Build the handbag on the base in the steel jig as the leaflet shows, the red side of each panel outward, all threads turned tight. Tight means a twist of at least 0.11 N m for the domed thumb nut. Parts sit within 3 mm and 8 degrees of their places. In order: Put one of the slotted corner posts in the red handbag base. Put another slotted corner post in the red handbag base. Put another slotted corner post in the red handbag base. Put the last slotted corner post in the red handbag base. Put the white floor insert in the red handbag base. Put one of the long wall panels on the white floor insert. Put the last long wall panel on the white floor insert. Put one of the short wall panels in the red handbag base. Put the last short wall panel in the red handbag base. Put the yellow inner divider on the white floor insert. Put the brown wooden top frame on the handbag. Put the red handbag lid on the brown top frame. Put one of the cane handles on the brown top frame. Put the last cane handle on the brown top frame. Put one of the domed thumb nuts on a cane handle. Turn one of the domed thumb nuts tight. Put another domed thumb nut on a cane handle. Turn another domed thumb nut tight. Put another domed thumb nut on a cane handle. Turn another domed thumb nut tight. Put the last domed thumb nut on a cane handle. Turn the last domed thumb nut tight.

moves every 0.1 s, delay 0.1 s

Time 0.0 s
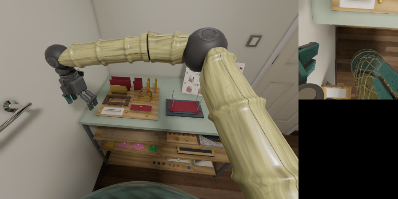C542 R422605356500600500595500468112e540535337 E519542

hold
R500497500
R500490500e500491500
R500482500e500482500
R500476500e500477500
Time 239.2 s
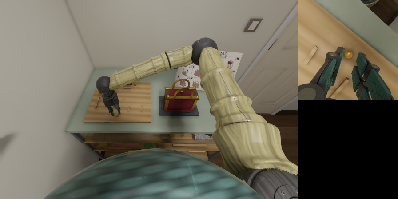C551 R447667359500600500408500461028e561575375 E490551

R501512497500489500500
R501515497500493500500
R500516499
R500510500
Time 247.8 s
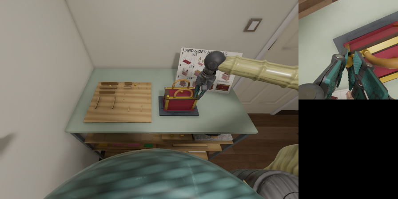C551 R575640371499600501429499570013e673573301 E490551

R500502500500551501500
R499502500499551500500
R499502500499550500500
R499502500500545500510
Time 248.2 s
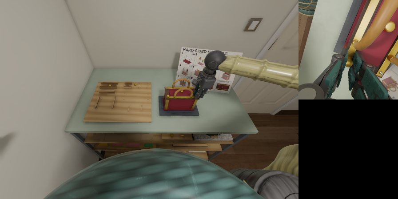C551 R575639371499600501497499600013e674573301 E490551

R499502500500527500505
R500501500500509500500
hold
hold
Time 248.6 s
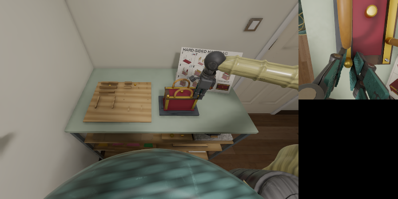C551 R575640370499600501530499595018e673573301 E490551

R499499499
hold
hold
R501494500500501500500e502504498
R502489500500499500500e501501497
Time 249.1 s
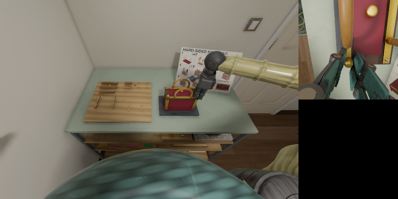C551 R575639370499600501530499595018e674573301 E490551

R501492500500480500500e501498498
R500496500500460500500
R499499500500451500500
R499500500500449500500
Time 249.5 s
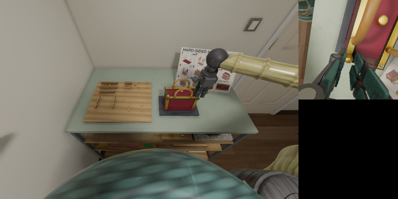C551 R576636370498600501491499600018e674573300 E490551

R499500499500449499500
R499500499501449499500e501504500
R499500500501449500500
R500500500500450500500
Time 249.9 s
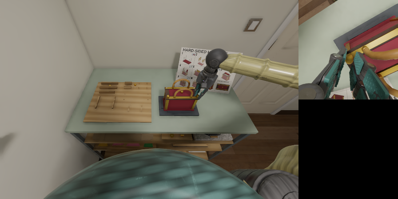C551 R576637370499600501423498564018e674574300 E490551

R500499500500450500500
R499500500500449500500
R499500499500449500500
R500499499501449500500
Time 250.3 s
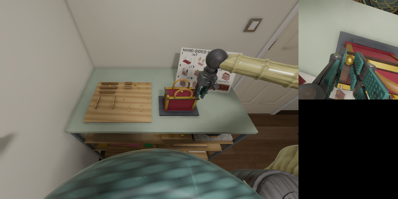C551 R576637370498600501400499492018e674573300 E490551

R500499500501450500500
R499500500500450499500e501503501
R499500500500449499500
R499500500500449500500
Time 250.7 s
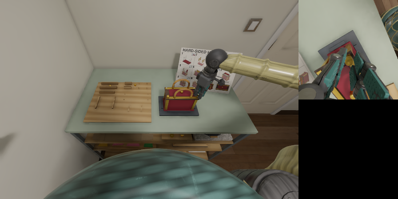C551 R576637370499600501434500424018e674574301 E490551

R499499500500449500500
R500499499501449500500
R499500500501450500500
R499500500500449500500
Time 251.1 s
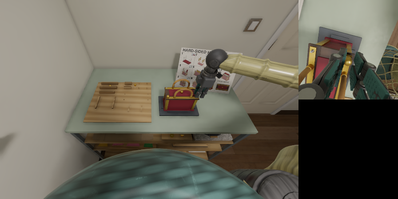C551 R576637370499600501506501400018e674573300 E490551

R499500500500449499500e500501501
R500499500500450499500
R500499499500449500500
R499499499500449500500
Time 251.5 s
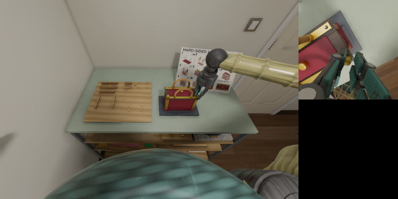C551 R576637370499600501575501433018e674573301 E490551

R499500499501450500500
R499500500501449500500e500503500
R500500500500449499500
R500500500500450499500
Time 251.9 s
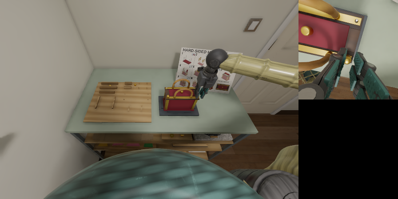C551 R576637370499600501600501505018e674573300 E490551

R499499500500450500500
R499501499500454500500
R498505499501471500500
R497507500501488500500
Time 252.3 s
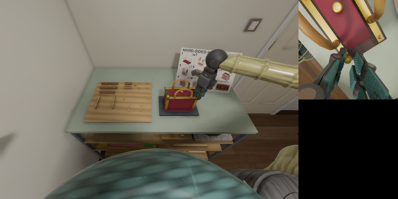C551 R575638370499600501573500568018e674573301 E490551

R498505500500498500500
R499501500500508500482
R499500500500527500500
R499500500500543500500e500504501
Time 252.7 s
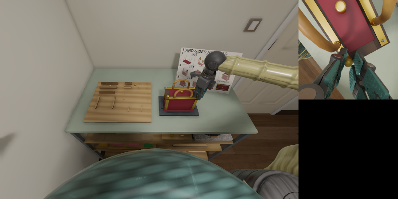C551 R575640370499600501577500564014e674573301 E490551

R499500500500549500500
R499500500500550500500
R499500500499551500500
R499500500499551501500
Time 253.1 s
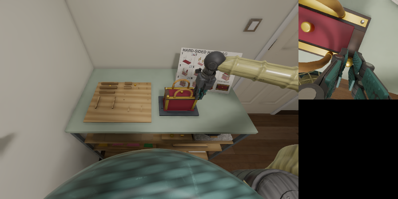C551 R575640371499600501600501495013e673574301 E490551

R499500499500551501500
R499500499500551500500
R499500499500550500500
R499500500500550500500e501503500
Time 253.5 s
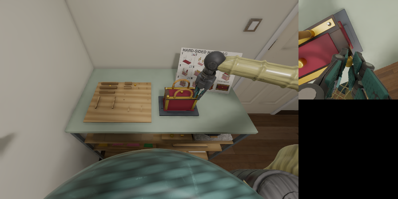C551 R575640370499600501568501426013e673573301 E490551

R499500500500551501500
R499500499500551501500
R499500499499550500500
R499500500499550500500
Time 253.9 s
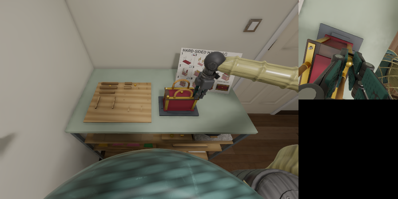C551 R575640370499600501497501400013e674574301 E490551

R499500500500551501500
R499500499500551501500e501503498
R499500499500551500500
R499500499499550500500
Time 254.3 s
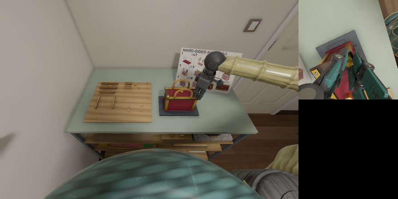C551 R575640370499600501428500431013e674574301 E490551

R499500500499550501500
R499500500500551500500
R499500499500551500500
R499500500500551500500e502504499
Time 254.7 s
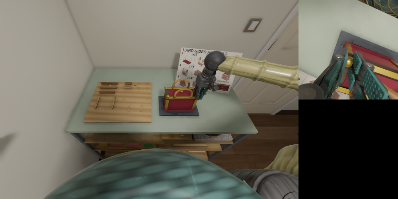C551 R575640371499600501400499501013e673573301 E490551

R499500500500550500500
R499500500500550501500
R499500500500551501500
R499500500500551500500
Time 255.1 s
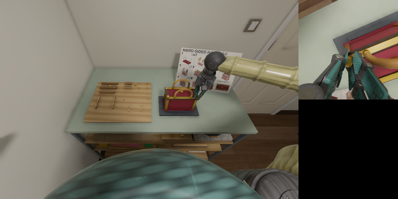C551 R575640371499600501429498571013e674574301 E490551

R499500500500550500500
R499500500499551501500
R499500500499551501500
R499500499500544500510e500502500
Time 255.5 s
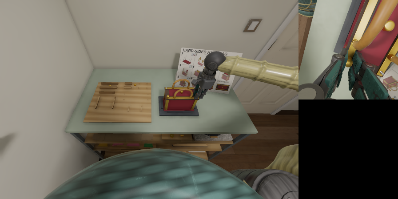C551 R575640371498600501499499600013e674574301 E490551

R499500499500525500505
hold
hold
R500500500
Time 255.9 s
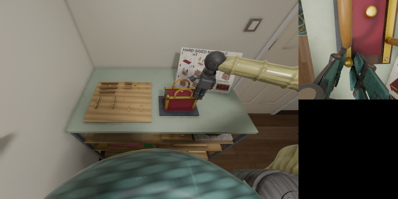C551 R575640370498600501531499595018e674574301 E490551

hold
hold
R501494500500501500500
R502489500500498500500
R501491500500480500500
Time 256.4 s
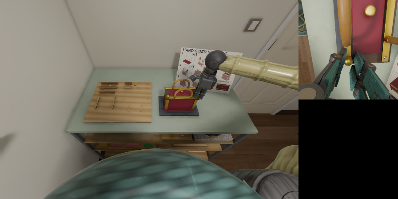C551 R575638370498600501531499595018e674574301 E490551

R500497500500460499500
R499499500500451499500
R499500499500449500500
R499500499501449500500e501504499
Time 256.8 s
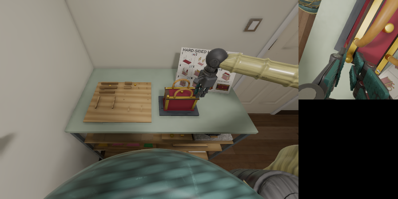C551 R576637370499600501472499596018e674573300 E490551

R500499500501450500500
R500500500500449500500
R499499500500449500500
R499499499501449500500
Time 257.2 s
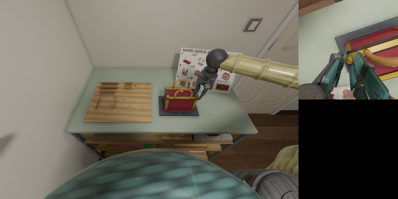C551 R576637370498600501412498548018e674574300 E490551

R499500499501449500500
R499500500500450499500
R499499500500450499500e499501502
R499499500500449500500
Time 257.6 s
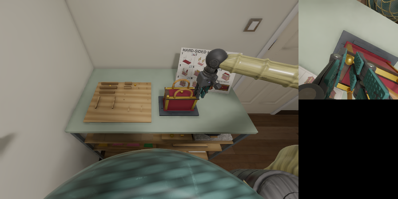C551 R575637370499600501404499473018e674573301 E490551

R500500499500449500500
R500500500501449500500
R499500500501449500500
R499499500500450500500e500504501
